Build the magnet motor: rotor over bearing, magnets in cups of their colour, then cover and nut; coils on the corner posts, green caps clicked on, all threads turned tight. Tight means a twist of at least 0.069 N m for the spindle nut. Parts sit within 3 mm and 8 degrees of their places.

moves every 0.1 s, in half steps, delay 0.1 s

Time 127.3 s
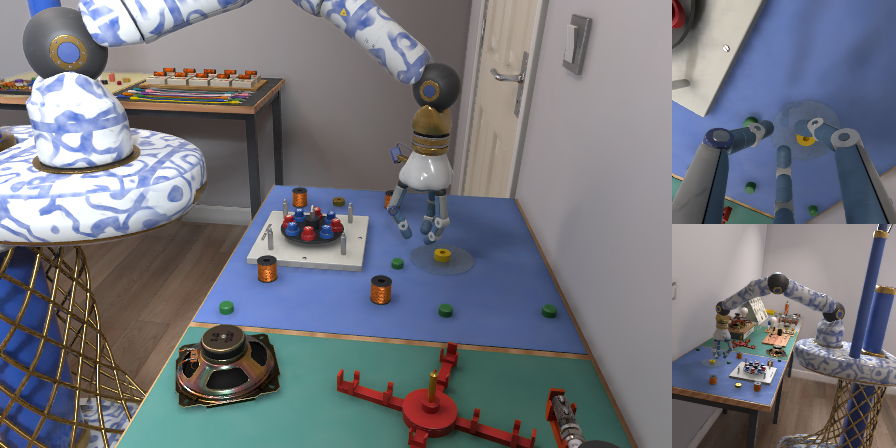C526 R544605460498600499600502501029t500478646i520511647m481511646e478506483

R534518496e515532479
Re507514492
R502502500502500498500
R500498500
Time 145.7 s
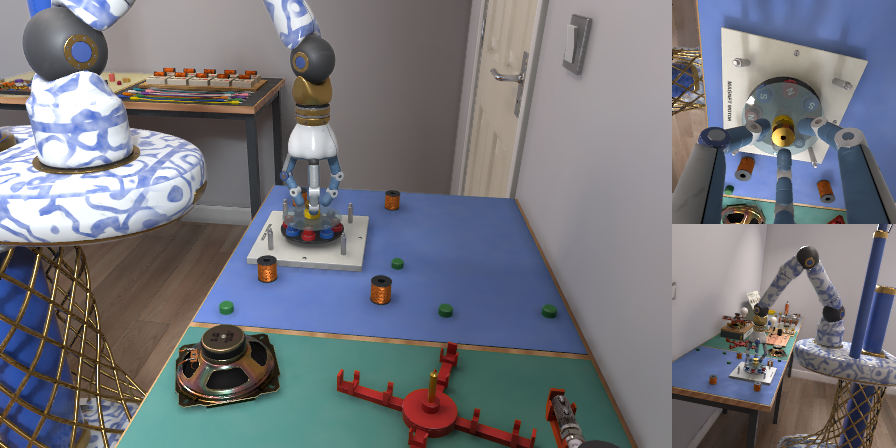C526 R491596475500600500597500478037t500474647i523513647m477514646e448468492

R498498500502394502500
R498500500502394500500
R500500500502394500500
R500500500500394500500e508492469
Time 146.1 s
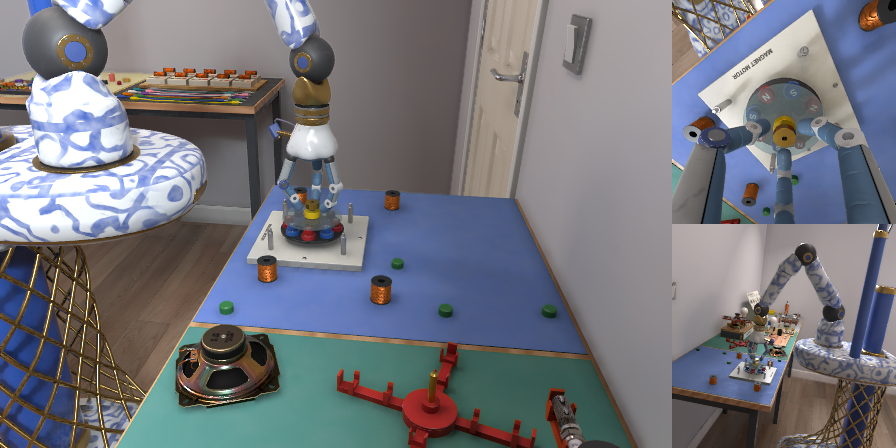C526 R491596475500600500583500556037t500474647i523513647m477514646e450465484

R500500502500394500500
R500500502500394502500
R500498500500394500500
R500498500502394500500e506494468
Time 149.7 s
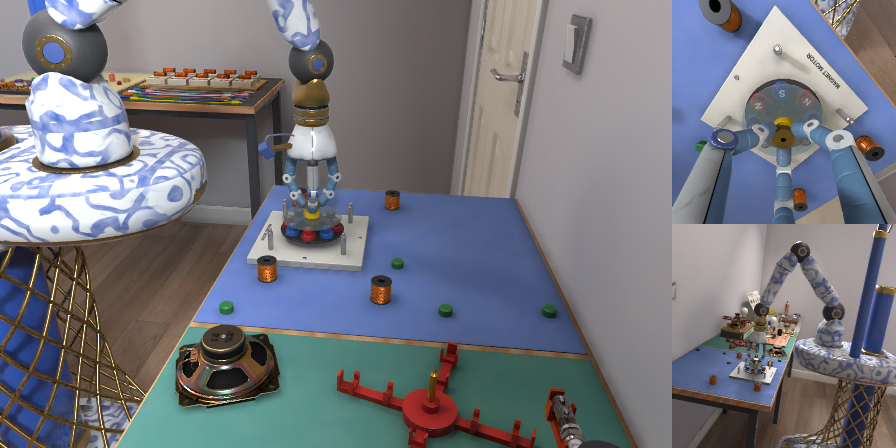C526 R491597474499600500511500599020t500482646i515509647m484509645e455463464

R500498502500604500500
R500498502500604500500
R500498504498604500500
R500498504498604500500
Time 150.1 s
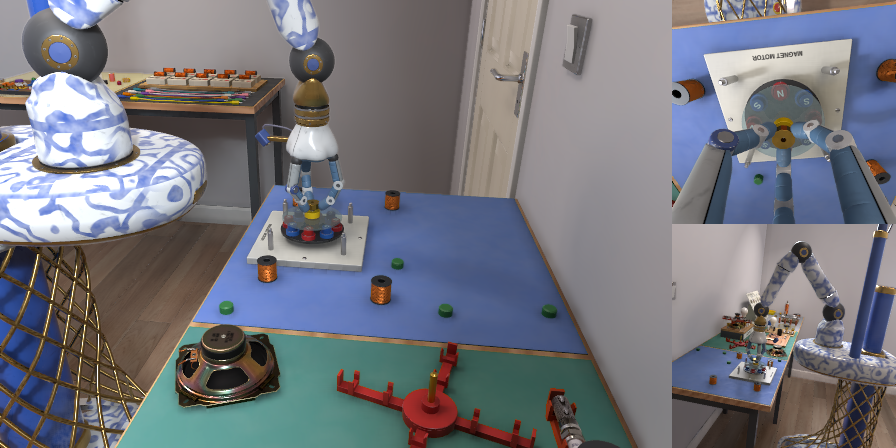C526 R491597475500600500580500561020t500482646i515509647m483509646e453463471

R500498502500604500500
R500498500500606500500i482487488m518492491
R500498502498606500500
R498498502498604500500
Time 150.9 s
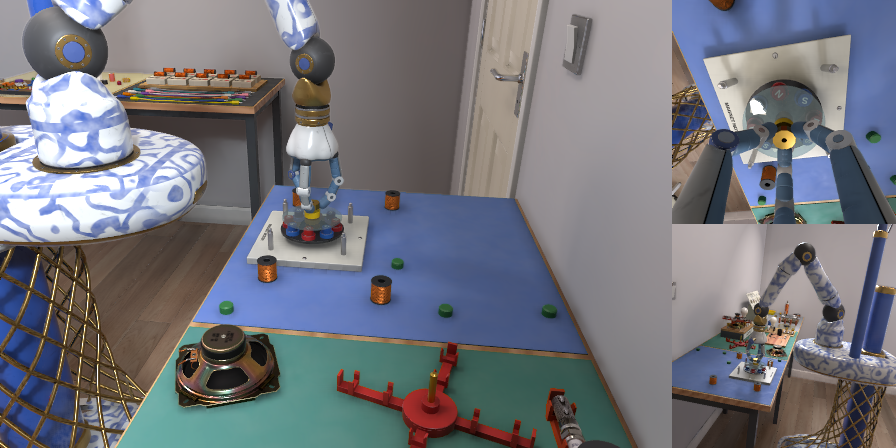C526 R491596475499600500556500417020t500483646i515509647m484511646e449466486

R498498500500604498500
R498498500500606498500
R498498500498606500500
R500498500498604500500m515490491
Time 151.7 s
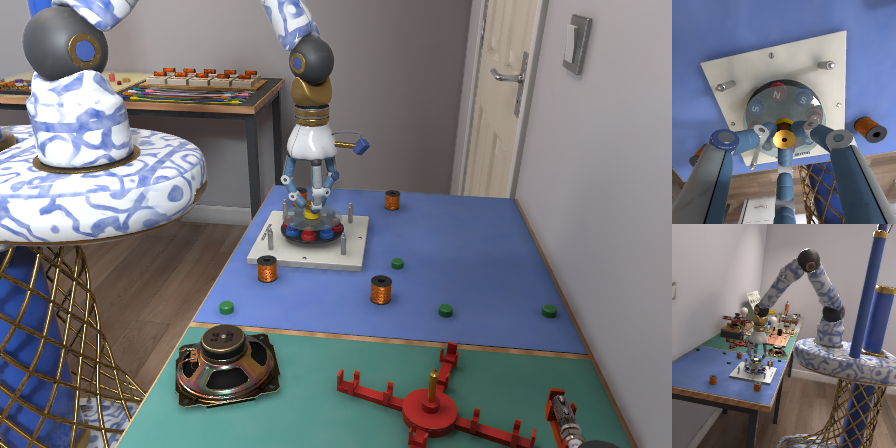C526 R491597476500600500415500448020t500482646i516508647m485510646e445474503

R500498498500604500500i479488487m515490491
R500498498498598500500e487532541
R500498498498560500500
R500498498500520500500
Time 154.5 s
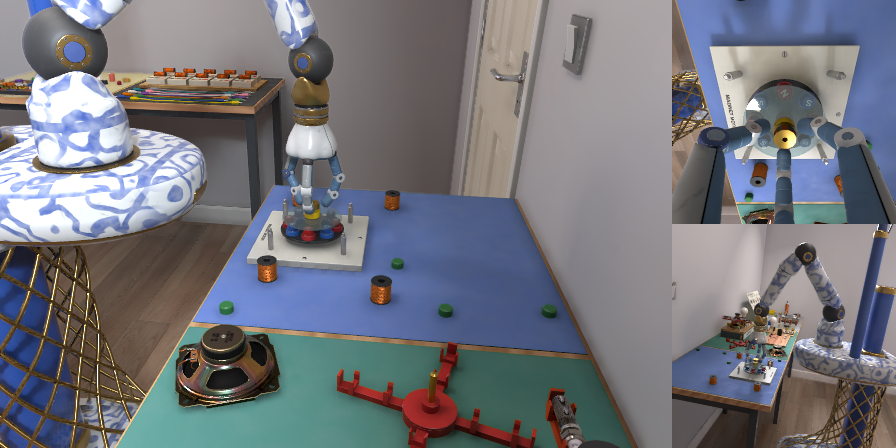C526 R491596475500600500591500458037t500474646i523513647m477513646e450465483

R500500502502394500500
R500498500500394500500
R500498500500394500500
R500500500502394500500
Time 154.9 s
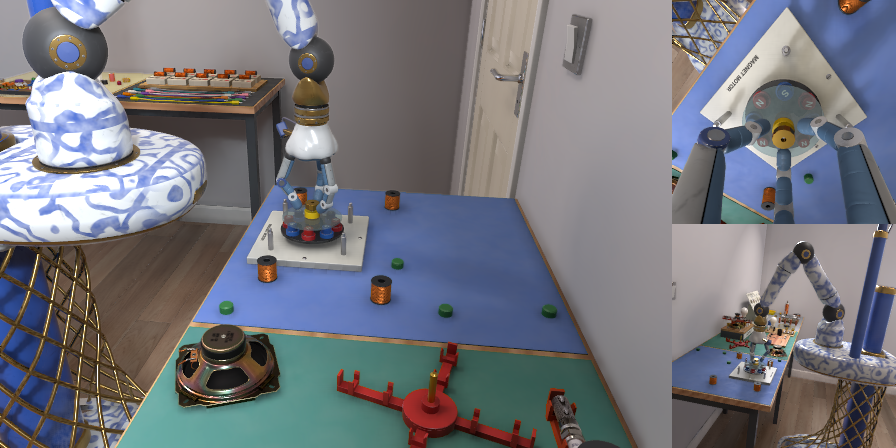C526 R491596475500600500592500538037t500474646i523513647m477513646e452463476

R500500500502394500500
R500500500500394500500
R500500500500396500500
R500500500502394500500e508500471
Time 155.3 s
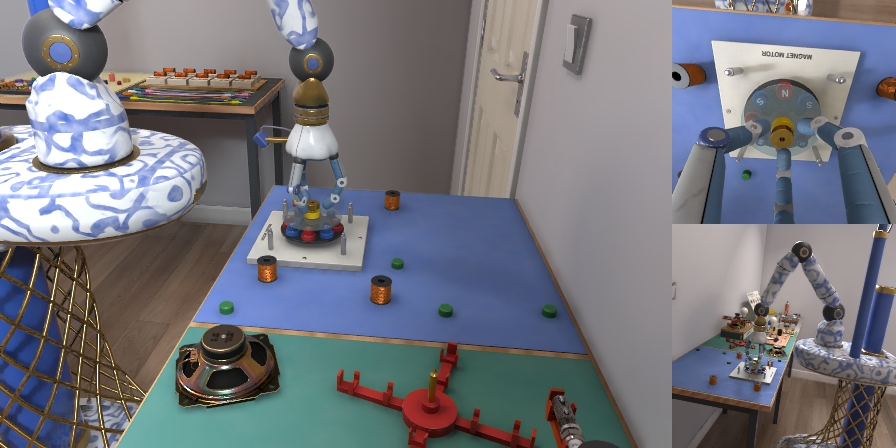C526 R491596475500600500535500594037t500474646i523513647m477513646e454463468

R500500498502394500500
R500500498500396500500
R500500500500396500500
R500500500502394500500
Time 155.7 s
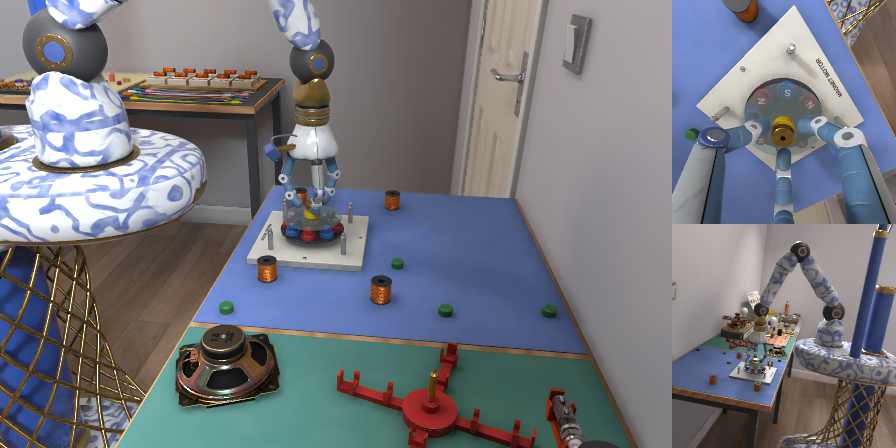C526 R491597475500600499455500590037t500474646i523513647m477513646e455463461

R500500500502394498500
R500500498502394498500
R500500498502396500500
R500500498502394500500e504506468
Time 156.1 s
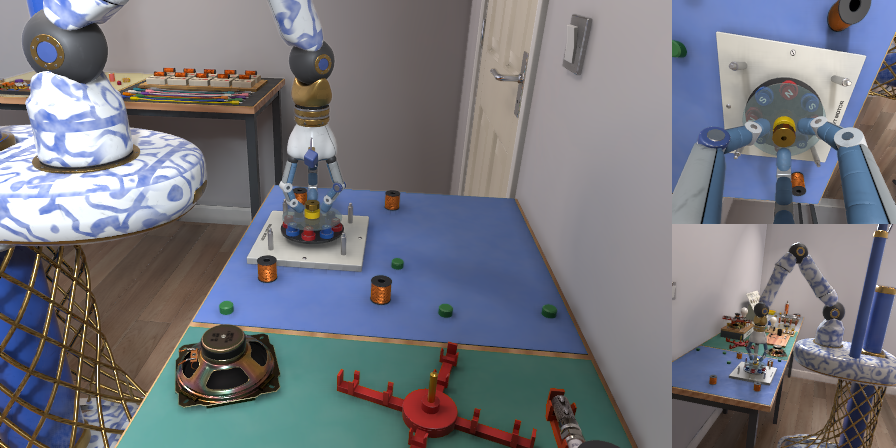C526 R491597474500600500404500528037t500474646i523513647m477513646e457464452

R500500500502394498500
R498498500502394498500
R500498498502402498500e510516441
R500500498502440498500
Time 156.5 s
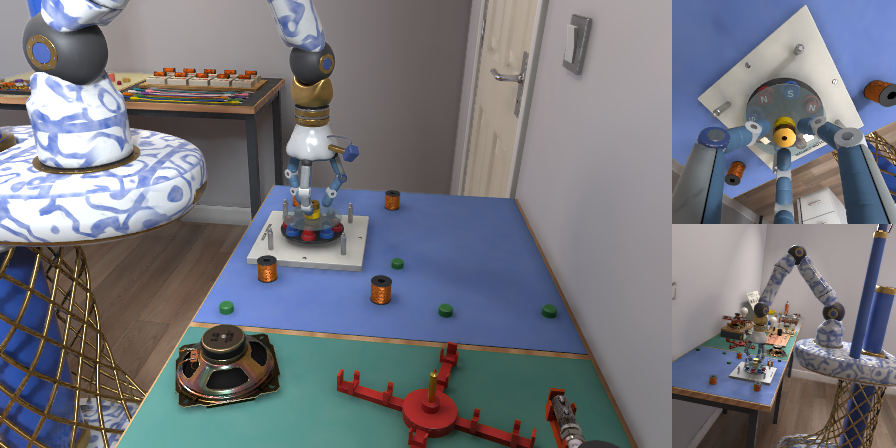C526 R491597474500600500413500451037t500474646i523513647m477513646e459467443

hold
R498500502500498500500
hold
Rt500502500i496498499m501500500
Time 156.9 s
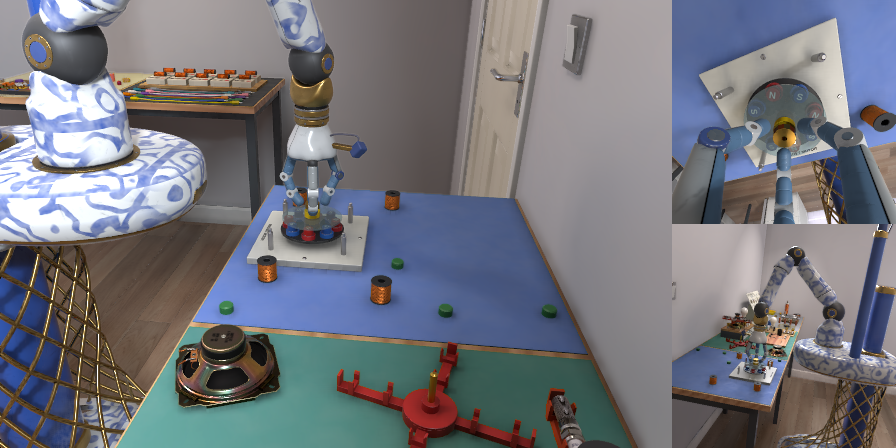C526 R491597474500600500418500443037t500474646i523513647m477513646e459467442

R500500500500504500500t500504500i494497499m503498500
R500500498500506500500m503498501
Rt500504500i496498500m503498501
R500500500500504502500t500504500i496498500m503498500
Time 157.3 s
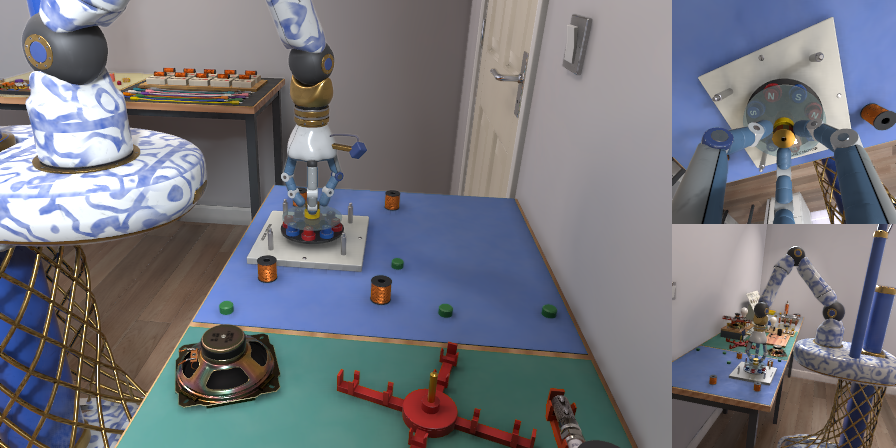C526 R491597473500600500416500445028t500478646i518510646m480511647e459467442

R500500500500512502500t500504500i496498500m505498500
R500500500500524500500t500502500i500501500m505497500
R498500502500556500500t500499500m502499500
R498500502498590502500t500506497i492496496m506496496
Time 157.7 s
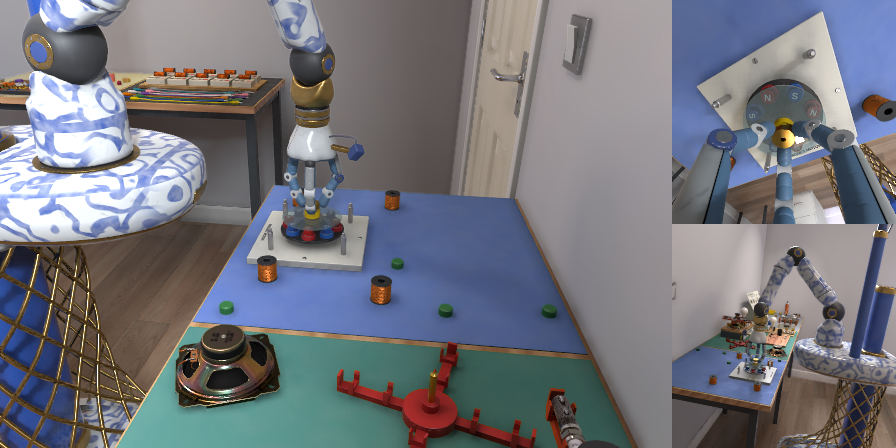C526 R491597474500600501406500467024t500479647i518510647m483510647e458467444

R500500500498604502500t500512495i484490492m512493493
R500500500498604502500t500517492i479487488m517490489
R500498502498604502500t500515493i481488489m516490490
R500498502498606502500
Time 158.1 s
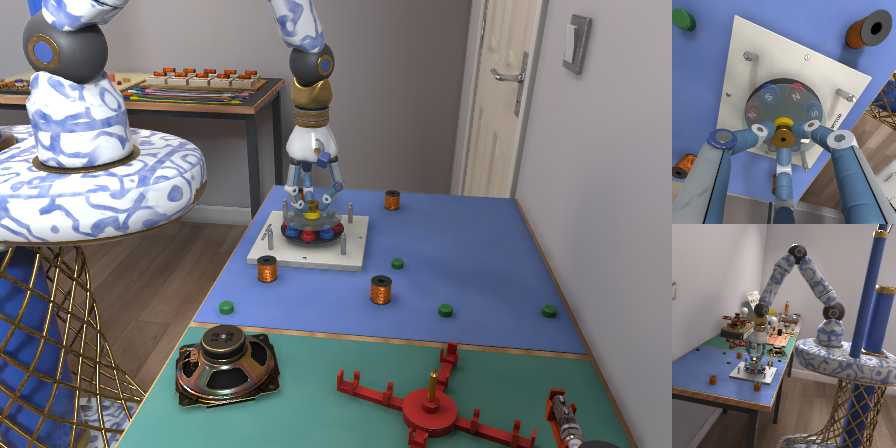C526 R491597474499600500411499545021t500481646i515509646m485509646e457465452

R500498502498606500500m516491491
R500498502498604500500
R500498500500604502500
R500498500500604502500
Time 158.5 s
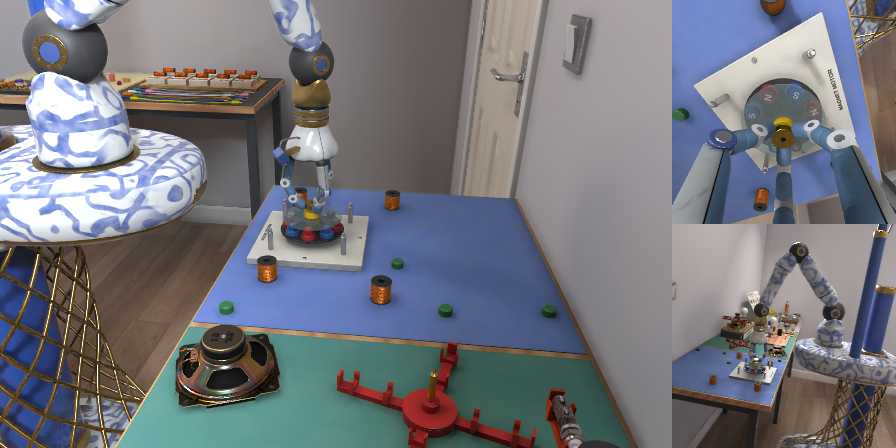C526 R491597474500600500471500596021t500481646i515509646m485509645e456463459

R500498502498604500500
R498496502498604500500
R498496502500604502500
R498498502500604502500t500515493i483488490
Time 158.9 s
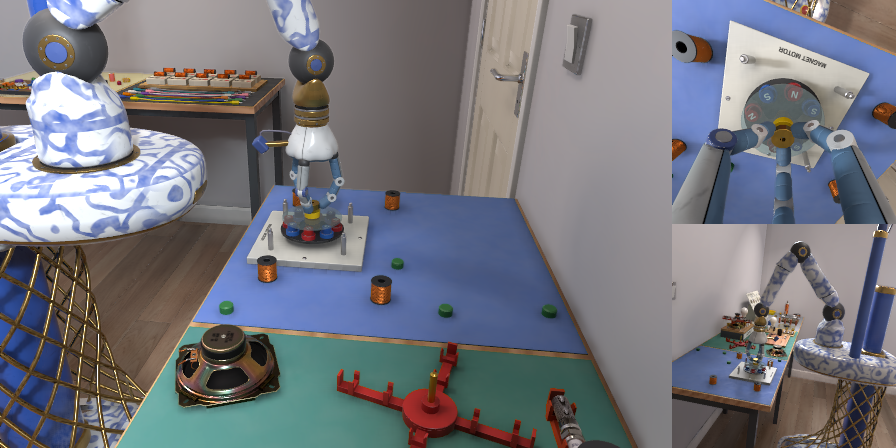C526 R491597475500600500549500587021t500481646i515509646m484509646e454463466

R498496502498604500500
R498496502498606500500
R498498502500604500500
R498496502500604500500
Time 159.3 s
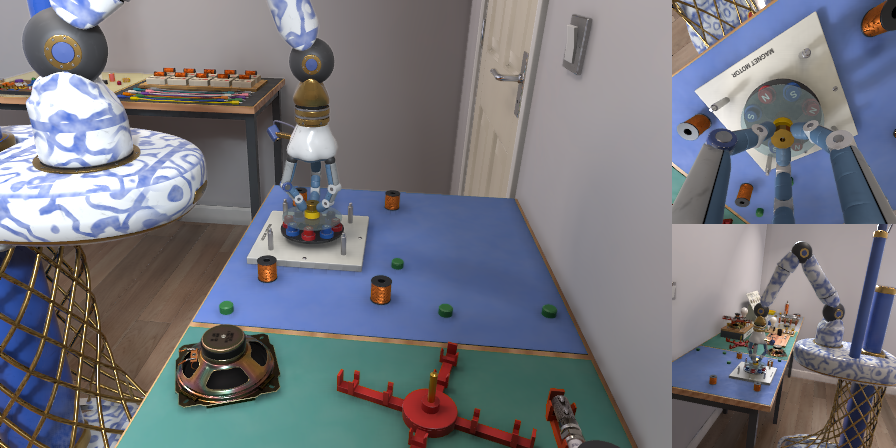C526 R491597475500600500597500524021t500481646i514509646m484509646e453463473

R496496502500604500500
R496496502500604500500i484487489
R498496502500604500500
R498498502500604502500e489510545
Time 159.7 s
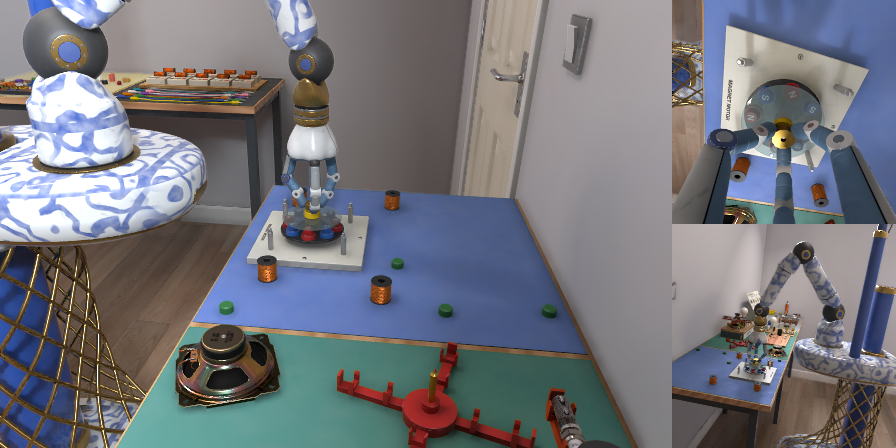C526 R491597475500600500584500446021t500481646i515509646m484509646e451464481

R498496502500604500500
R498496502498604500500
R498498502500604500500
R498496502500606500500
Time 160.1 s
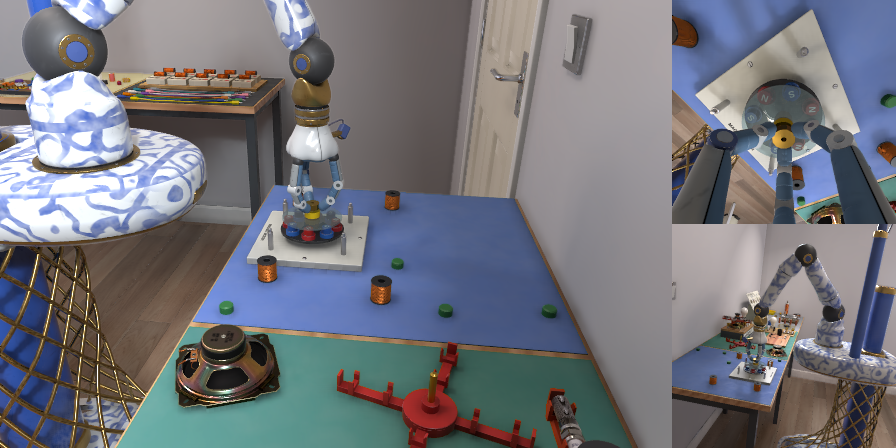C526 R491597475500600500519500402021t500482646i515509646m484510646e448467490

R498496500500604500500
R498498500498604500500i482486488m516489490
R498498500498604500500
R500496500500604500500
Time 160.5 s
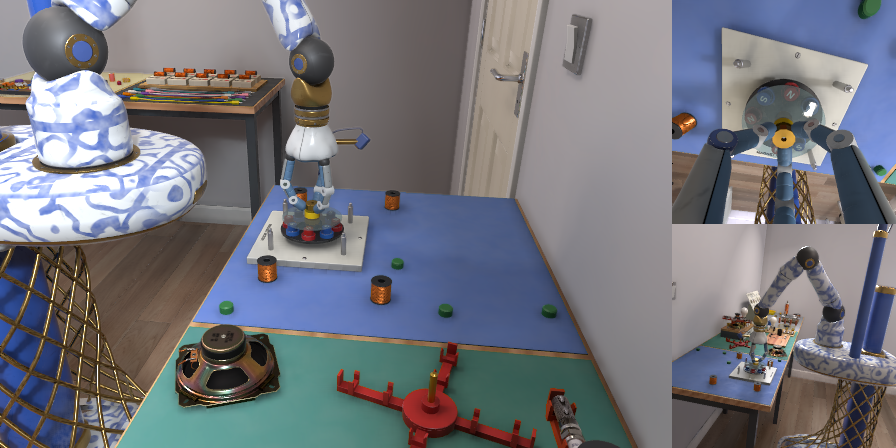C526 R491597475500600500442500419021t500482646i516509647m485510646e446471498

R500498500500604498500
R500498500500606498500
R500496498500606500500
R500498498500596500500e490526535
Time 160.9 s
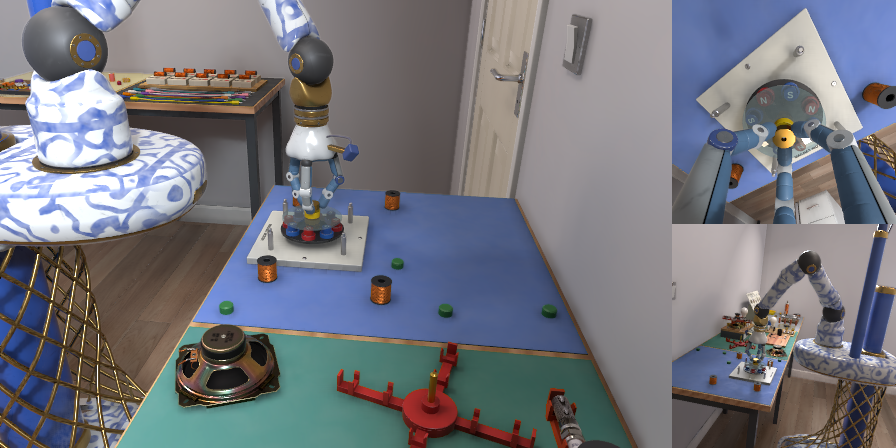C526 R491597476500600501401500486021t500482646i516509647m485510646e444475505

R500498498498560500500
hold
R500498498500502500500t500512494i485488490m512490493
Rt500510495i487489491m510491494
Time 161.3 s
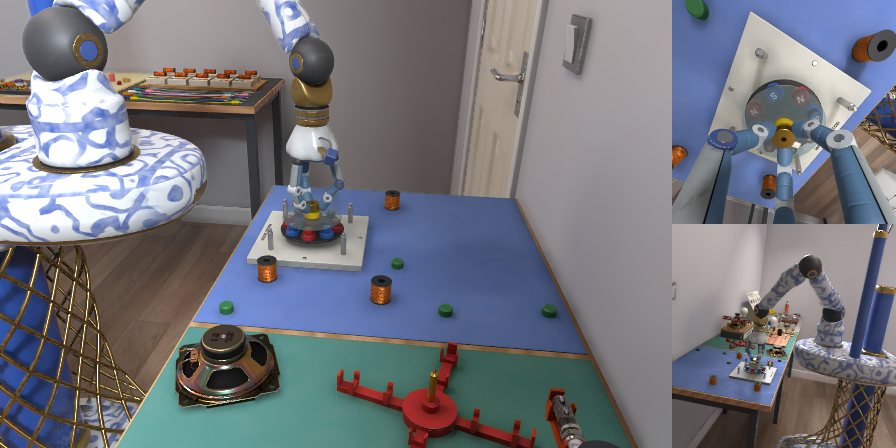C526 R491597476500600500401500513021t500482646i516509647m485510646e443478508

Rt500508496i489491493m508493495
R502498498500498500500t500503499i496497499m503498499
R502498498500496500500t500501500i501500500m500501500
R500498498500496500500t500499500i501500500m500501500
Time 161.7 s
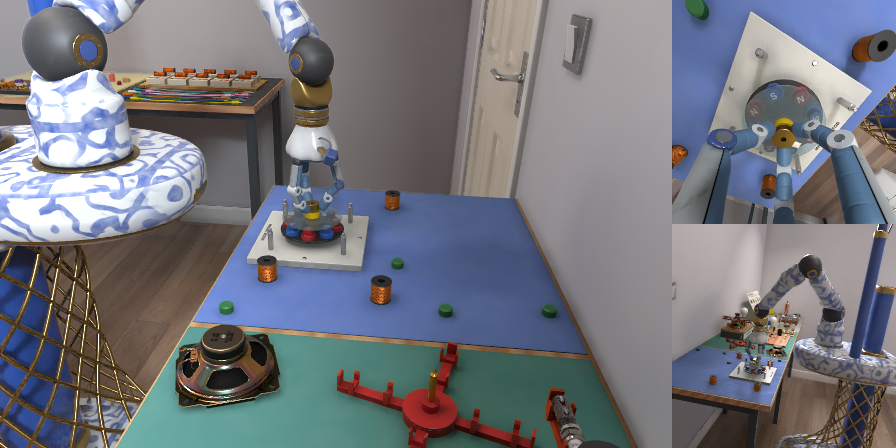C526 R491597476500600500401500512023t500481646i516510647m483510646e443478508

R500498498500496500500t500498500i502500500m499501500
Rt500497499i502501499m499501499
R500500500500492500500t500495500i506503500m496502500
R500500500500456500500m495502500
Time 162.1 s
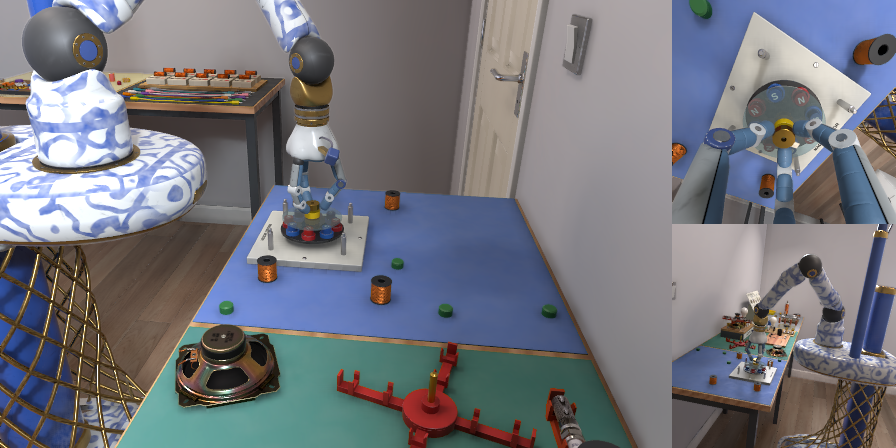C526 R491597475500600500400500508028t500477646i519511646m481512646e444477507

R498498500500418502500
R498498500500402502500t500498500m498501500
R500500502500400500500i500501500
R500500502500400500500
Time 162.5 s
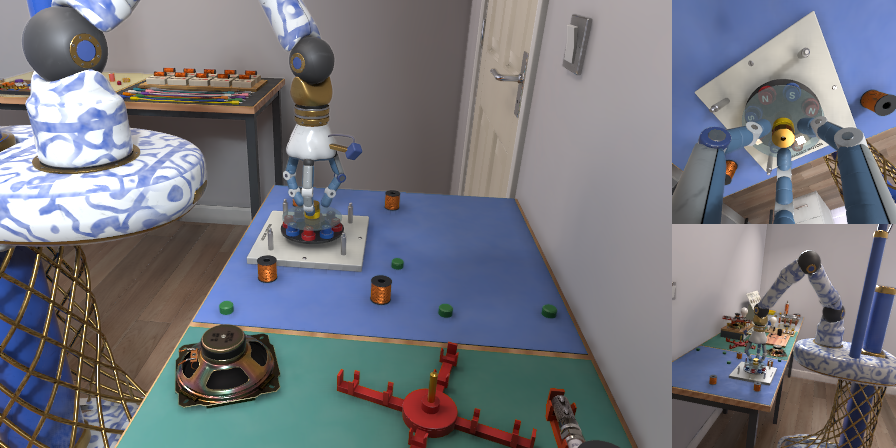C526 R491597476500600500419500442037t500474646i523513647m477513646e445473501

R500498500500400500500e506482470
R500498500500400502500
R498500500500400502500
R500500502502398500500
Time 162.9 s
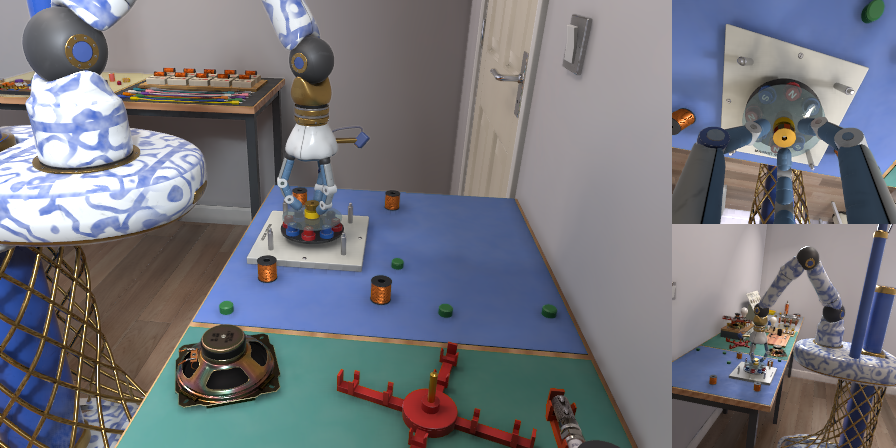C526 R491597476500600500482499402037t500474646i523513647m478513646e447469494

R500498500502398500500
R500498500500400502500
R500500500500400502500
R500500500502400500500
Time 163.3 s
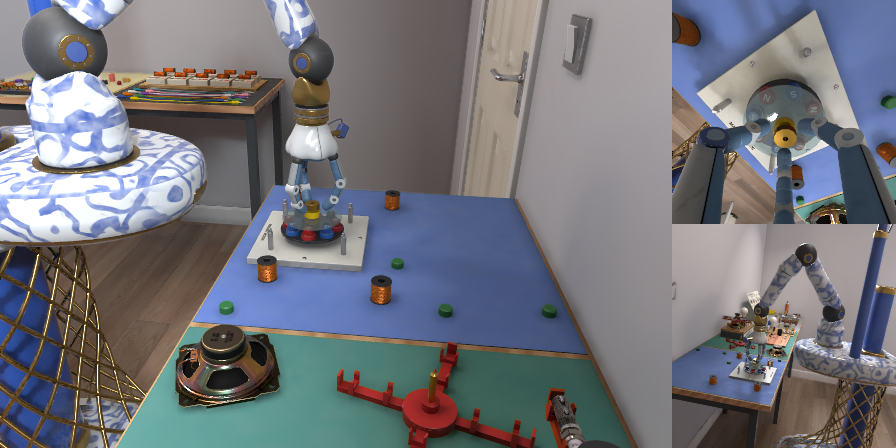C526 R491597476500600500557500418037t500474646i523513647m478513646e449466485

R500500500502400500500e508492469
R500498502500400500500
R500500502500400500500
R500500500502400502500
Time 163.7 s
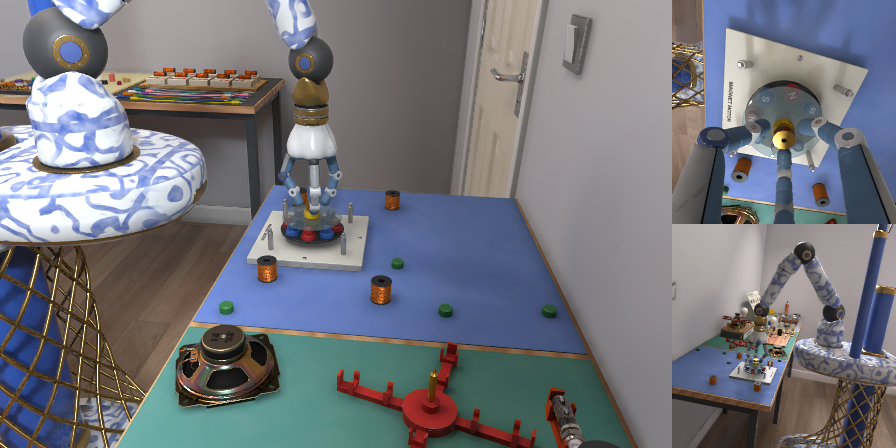C526 R491597476501600500598499481037t500474646i523513647m478513646e451464479

R500498500502400502500
R500498500500400500500
R498500500500400500500
R500500500502400500500
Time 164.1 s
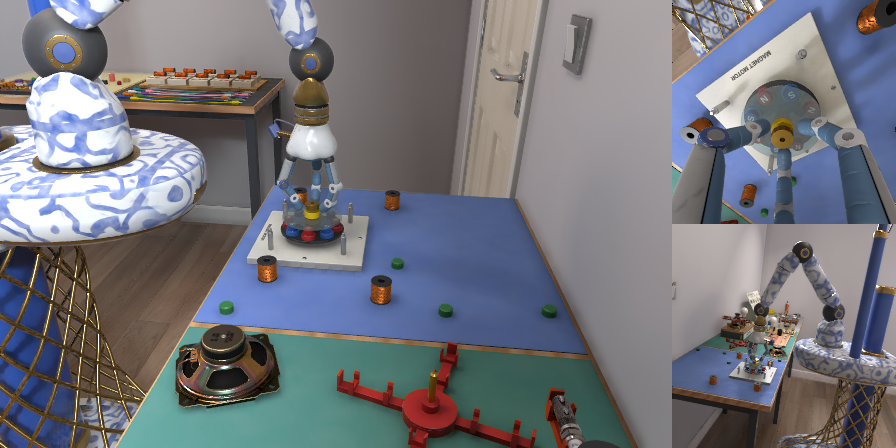C526 R491597475500600500583500556037t500474646i523513647m478513646e453463471

R500500498502408500500
R500500500500444500500
R500500500500480500500
hold
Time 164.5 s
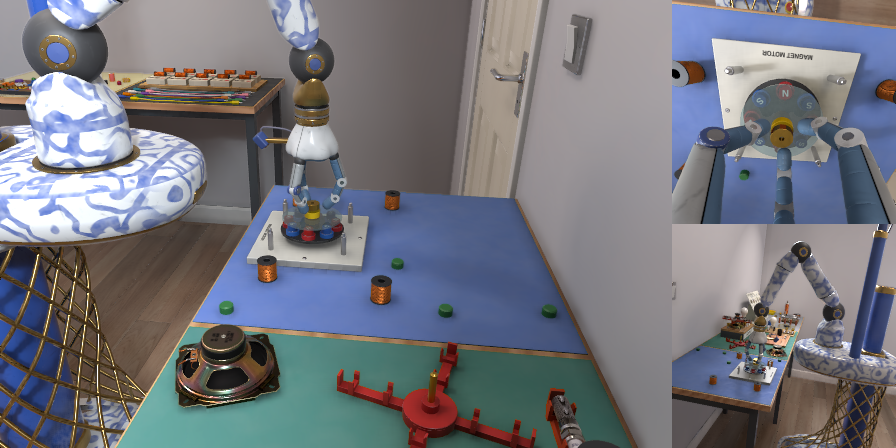C526 R491597475500600500550500587037t500474646i523513647m478513646e454463467

hold
R500500498500504500500t500502500i497498499m502499500
R500500496500506500500t500504500i495497499m504497500
R500500496
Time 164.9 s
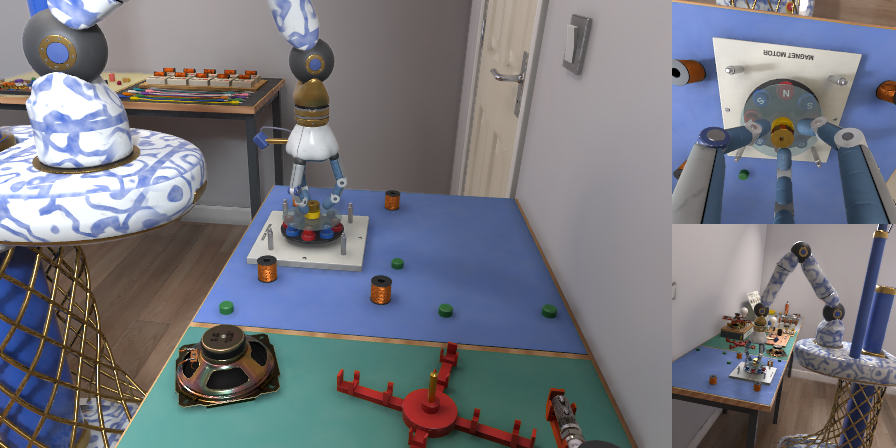C526 R491597475500600500551500586033t500475646i521512646m479513646e454463466

R500500498500504500500t500504500i496497500m504497500
R500500498500512500500t500504500i497498500m504498500
R500500500500524500500t500504500i497498500m504498500
R500500500500556500500t500504500i501500500m504498500
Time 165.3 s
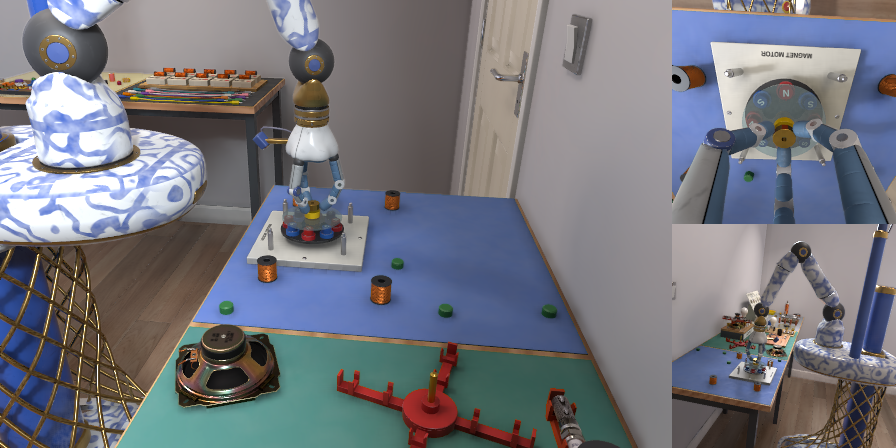C526 R491597474500600500560500580024t500480646i518510647m483510647e454463467

R500500500500586500500t500499500i499500499m501499499
R500500500498600500500t500507497i489494495m510493495
R500500500498602502500t500515492i478489488m519488488e491504541
R500500500500602500500t500521489i473485483m525485483
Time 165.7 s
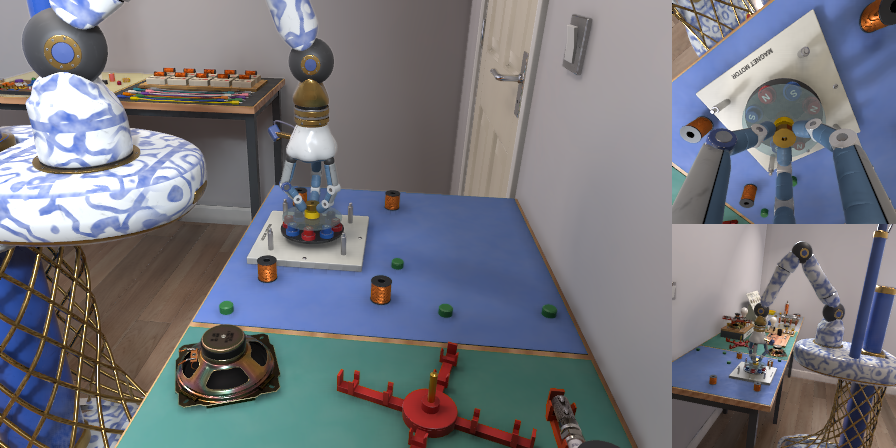C526 R491597475500600500598500520021t500481646i516509646m484509646e452464474

R500498500500600500500m525485483
R500498498500600500500t500519490i475486484
R500498498498600500500
R500498500498602500500m524486484
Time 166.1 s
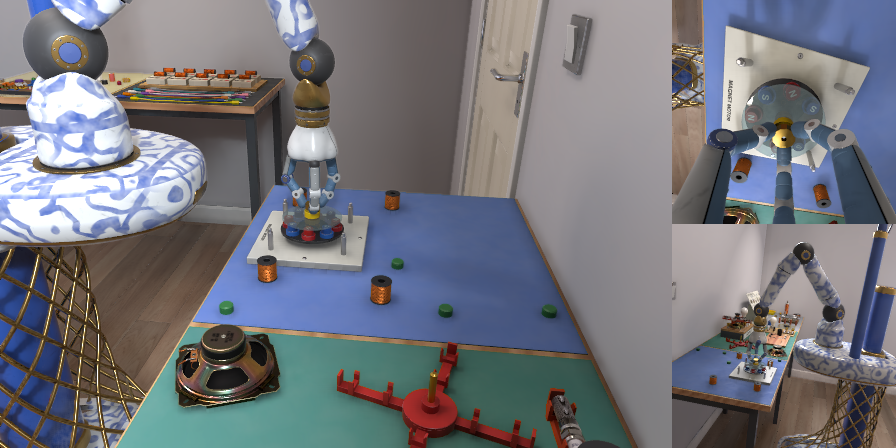C526 R491597475500600500584501445020t500482646i516508646m485509646e451465481

R500498500498598498500i475487484
R500498498500584498500
R500498498500570500500
R500498498500554500500
